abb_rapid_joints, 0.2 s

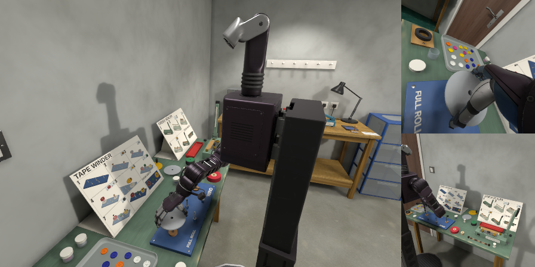R joints 24 12 -82 116 6 -73 34, 264 148 92, 1 2 -100, 57 82 2, 81, tips 13 -16 100, 18 97 99, 3 96 102, -11 96 99, -24 87 86. Torso joints 792. Base. Camera -87 598 686, 43 -82 -38, -89 -46 1
MoveAbsJ [24.1,12.2,-82.0,115.5,5.9,-73.2,33.6], vmax, fine, tool0;
g_MoveTo 80.6;
Set_thumb [12.9,-16.1,100.2];
Set_index [18.0,96.8,99.4];
Set_middle [3.1,95.9,102.4];
Set_ring [-10.8,95.8,98.9];
Set_little [-23.5,87.2,86.1];
Set_torso [792.2];
Set_base [0.0,0.0,0.0];

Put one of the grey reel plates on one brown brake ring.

MoveAbsJ [23.8,12.6,-82.1,115.1,5.6,-72.4,33.6], vmax, fine, tool0;
Set_thumb [11.0,-8.4,102.4];
Set_index [17.0,89.7,102.0];
Set_middle [3.1,90.4,103.3];
Set_ring [-10.4,92.9,99.8];
Set_little [-23.6,87.9,85.1];
Set_base [0.0,-0.1,0.0];
